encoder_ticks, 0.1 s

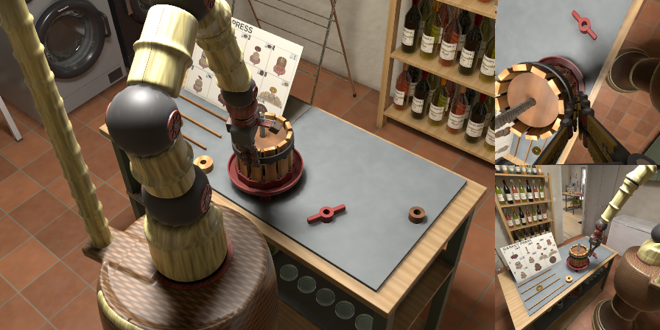R joints -11 -12 62 106 2 14 -93, 430 82 188, 17 4 -99, -96 -21 -17, 0. Torso joints 410. Base. Camera -533 -540 1315, 59 39 -71, 49 -87 -7
1922,1909,2751,3257,2075,2208,985,0,410,0,0,2048

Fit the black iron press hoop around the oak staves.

1922,1919,2749,3245,2074,2212,986,0,410,0,0,2048
